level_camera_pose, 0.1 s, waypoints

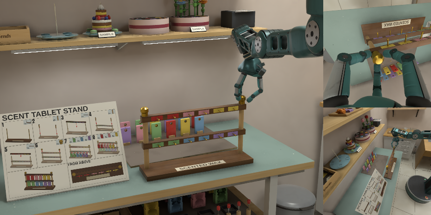R 305 412 1526, -27 96 -6, -92 -24 30, 33, tips 0 -25 151, 22 13 152, -22 13 153. Base. Camera 667, -1 28 96, 100 3 0
R576603631473596494408476530033t500500500i500500500m500500500 B500500500

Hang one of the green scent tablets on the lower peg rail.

R576603631473596494407476529038t500499501i502501501m497502500 B500500501
